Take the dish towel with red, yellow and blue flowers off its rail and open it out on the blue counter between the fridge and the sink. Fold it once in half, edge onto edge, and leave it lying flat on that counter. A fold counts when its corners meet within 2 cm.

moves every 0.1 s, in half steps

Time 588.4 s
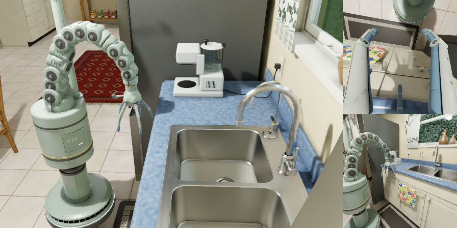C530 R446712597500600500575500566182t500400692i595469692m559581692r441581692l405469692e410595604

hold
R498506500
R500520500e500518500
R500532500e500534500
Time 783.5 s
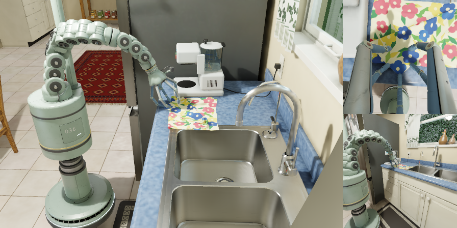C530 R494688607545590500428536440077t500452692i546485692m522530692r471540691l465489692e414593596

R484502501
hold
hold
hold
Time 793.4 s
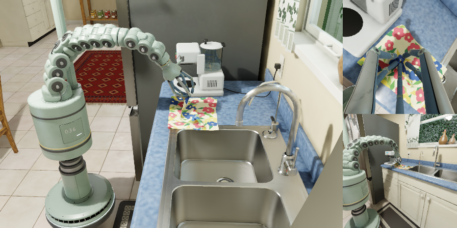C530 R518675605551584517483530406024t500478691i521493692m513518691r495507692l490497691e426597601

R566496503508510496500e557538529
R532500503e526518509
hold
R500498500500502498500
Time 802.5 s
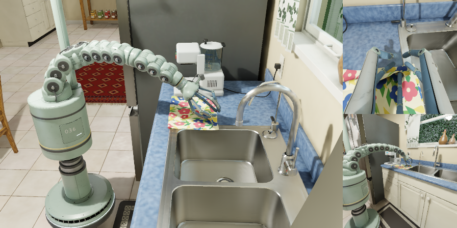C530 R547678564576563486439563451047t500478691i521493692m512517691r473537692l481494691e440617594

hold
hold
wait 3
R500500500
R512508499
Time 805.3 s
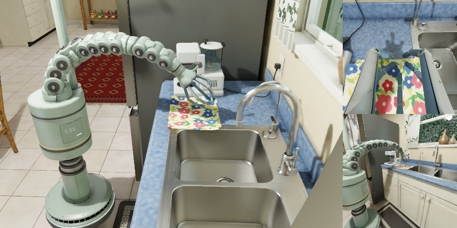C530 R541670580570571495438557446047t500478691i521493692m512517691r473537692l481494691e436604599

R454486586501490518500
R469492555501494512500
hold
hold
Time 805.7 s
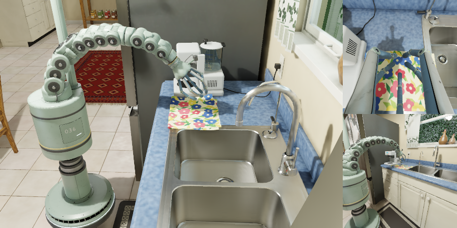C530 R534668592564576498437552443047t500478691i521493692m512517691r473537692l481494691e433597603

R500502500
hold
Ri510497500m506509500r506492501l493498500
Ri517495503m510514503r505493501
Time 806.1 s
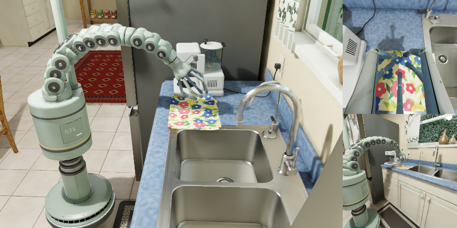C530 R534668592564577498436552443047t500478691i527491692m516522692r476533692l477493691e433597603

Ri517495503m510514503r505493501
Ri517495502m510514502r506492500
Ri517494501m510514501r506491500
Ri517494501m511514501r506491500
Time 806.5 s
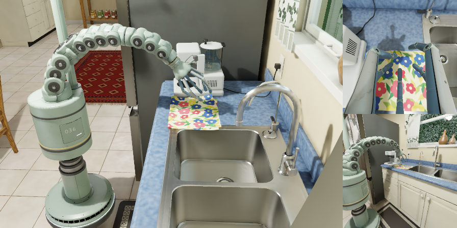C530 R534668592564577499436552443055t500478691i551484695m530541695r484523693l474492691e433597603

Ri517494500m511515500r507491499
Ri517494499m511515499r506491499
Ri517494498m511515498
Ri517494497m511515497
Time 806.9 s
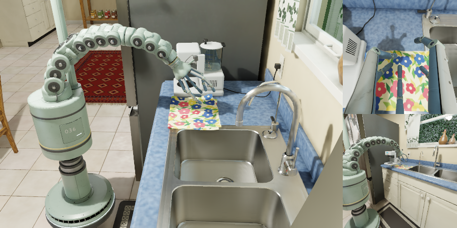C530 R534668592564577498436552443063t500478691i573476694m544560694r491513692l474492691e433597603

Ri514495497m509513497
Ri511497498m507509498
Ri507498499m504506499
R506502498i506498500
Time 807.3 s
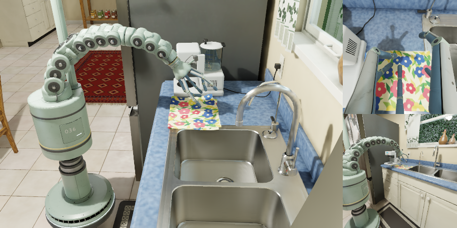C530 R534668592564577498436552443073t500478691i587472692m553572691r491513692l474492691e433597603

R533518484502506496500
R560538467504514490500i502499500
R576546454505518488500
R576544454505516486500
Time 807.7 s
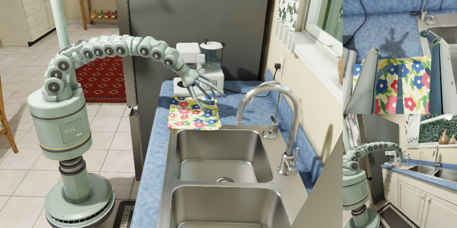C530 R546675585567574495434557450073t500478691i590471692m553573691r491513692l474492691e441610604

R572538459505514486500e547586482
R562534461505514488500e539578472
R549528470504512490500e529570473
R529518485e515542485
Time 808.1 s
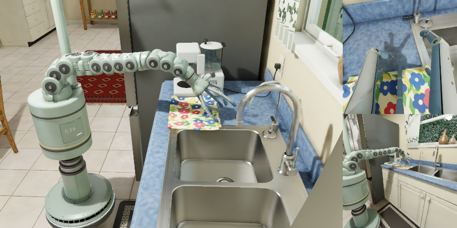C530 R558683579571570491434562458073t500478691i590471692m553573691r491513692l474492691e451629600

R508504494500502494500e500504498
Re498490504
hold
hold
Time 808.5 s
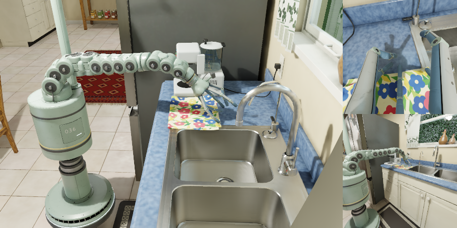C530 R559682578573568491435563458073t500478691i591471692m553573691r491513692l474492691e451630600

R502510498
R506518496
R508524494
R508520496500500500500
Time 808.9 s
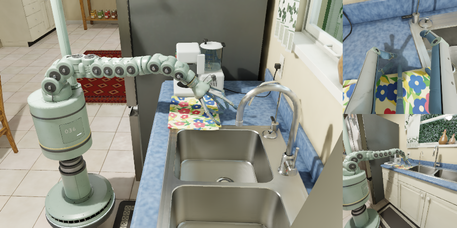C530 R560685577572568491435563458073t500478691i590471692m553573691r491513692l474492691e452634599

R506514500
R502508500m501501501
Rm502502501
hold
Rm502503500
Rm503504499
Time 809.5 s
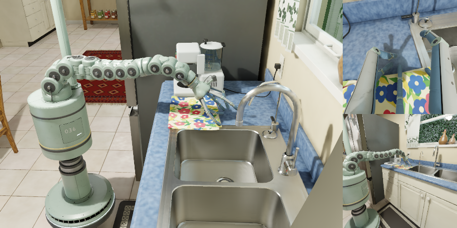C530 R560686577572568489435562457073t500478691i591471692m553573692r491513692l474492691e453637598

Rm503505498
hold
Rm503504497
R500508498
R500506494e497494488
R498504492m503504499e497488488
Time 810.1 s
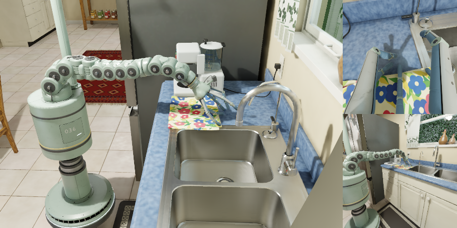C530 R560686577572568490435563457073t500478691i591471692m553573690r491513692l474492691e453636598

R498504490m503504500e495488488
R498504490m501501501e499490486
R499504488m500500502e497492484
R500504492m500500502e499498484
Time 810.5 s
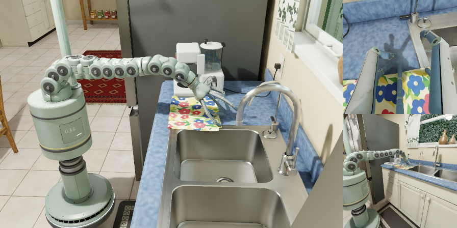C530 R560686575572568490435563458073t500478691i591471692m553573692r491513692l474492691e452634596

Re498502490
Rm502502499
Rm503504497
Rm503505496
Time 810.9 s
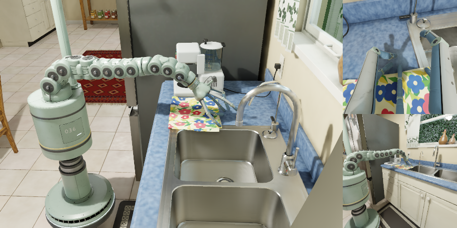C530 R560686575572568490435563457072t500478691i591471692m552572692r491513692l474492691e452634595

R500504500m503505496
R500496502m504505496e502498492
R502488506m503504498e500498492
R507488512500500498500m500500501e498494504
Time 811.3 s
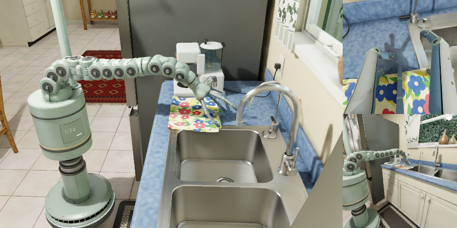C530 R560685575572569490435563458077t500478691i591471692m556577688r491513692l474492691e452634594

R509496520500500496500m498497503e501488516
R505510512m497496503e499494514
R502514504
R502510502
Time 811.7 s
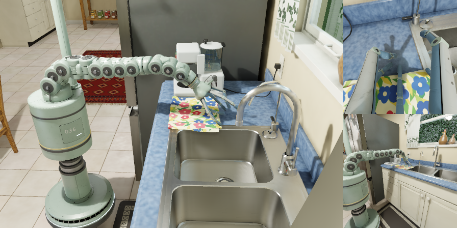C530 R561685577573567490436564458074t500478691i591471692m554574691r491513692l474492691e452633596

hold
Rm499498501
Rm498497502
Rm497496502
R500506500m497496502
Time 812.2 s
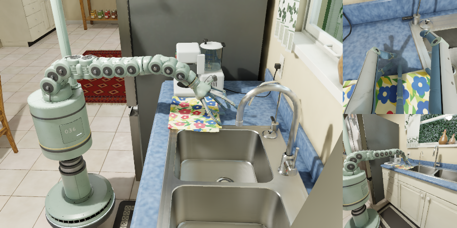C530 R561686578573567490436564457074t500478691i591471692m554574692r491513692l474492691e452633597

R500506496m497496502
R500506494m497496501
R500506492m498498500
R498506492m501501498
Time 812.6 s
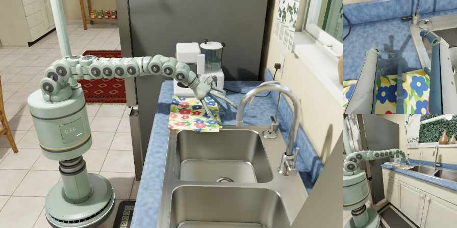C530 R561686577573567490436564457070t500478691i591471692m551570693r491513692l474492691e452634596

R498504492m504505497
R498504492m507509496
Rm508512496
Rm505507498
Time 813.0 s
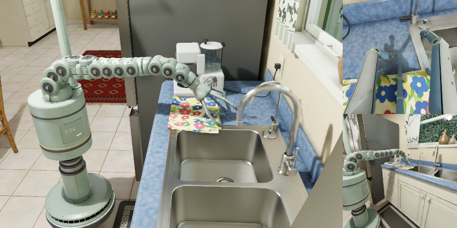C530 R561686575573567490436564457075t500478691i591471692m555575690r491513692l474492691e452633595

Rm502502501
Rm498497503
R500502500m497495504
R498492500m495493504
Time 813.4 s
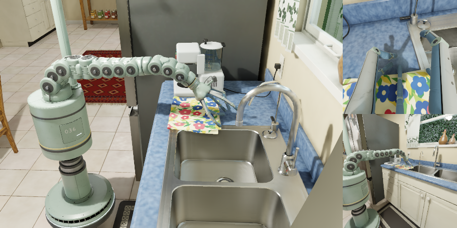C530 R561686575573567490436564457075t500478691i591471692m555576692r491513692l474492691e452633595

R496480500m494491503
R492470498502498500500m497496500
R488470497500498502500m502502498
R482474501500498506500m504505498
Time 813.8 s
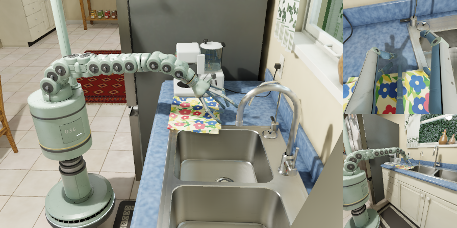C530 R559681575573568491436563457070t500478691i591471692m550569693r491513692l474492691e451627594

R474478505500496510500m503504498
R466480506499496512500
R457480510497496512500
R447482518498496510500
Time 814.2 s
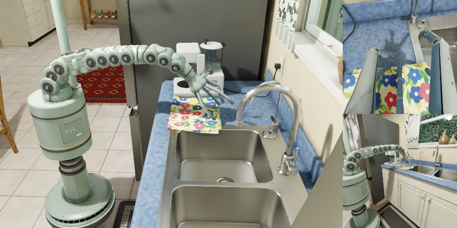C530 R552677577568573492432558455073t500478691i591471692m553573691r491513692l474492691e447616595

R441482521498496510500
R433484523499496512500
R429486527499496512500
R418488530499496512500
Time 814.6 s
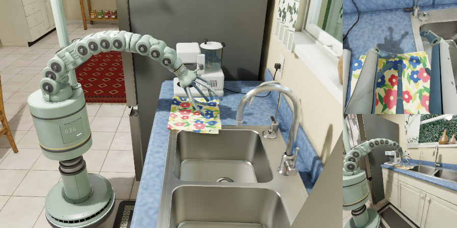C530 R538674581564577493430554452073t500478691i591471692m553573691r491513692l474492691e438600597

R412488534497496512500
R408492534497496514500
R410496532499496514500
R443498519
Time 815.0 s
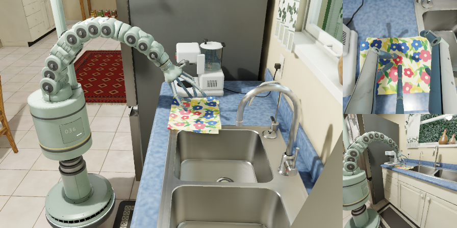C530 R518672589558581493428547449073t500478691i591471692m553573691r491513692l474492691e426587602

hold
hold
hold
R500500500t500496500i498501500m502502500r497504500l496499500
